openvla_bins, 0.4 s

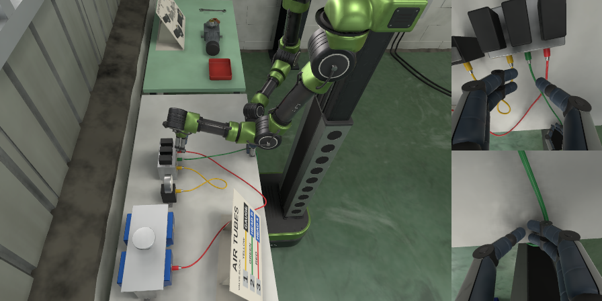R 124 12 1497, -4 61 79, -8 -79 60, 2, tips 0 -10 146, 12 9 146, -12 9 146. L -187 -22 1320, -10 65 76, 21 -73 65, 27, tips 0 22 145, 12 -22 146, -12 -22 147. Base. Camera 2057, 4 -61 -79

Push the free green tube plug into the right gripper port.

117 90 157 127 134 135 6 128 128 128 128 128 128 128 128 128 128 128 128 128 128 128 55 128 128 128 128 128 128 128 128 128 128 128 128
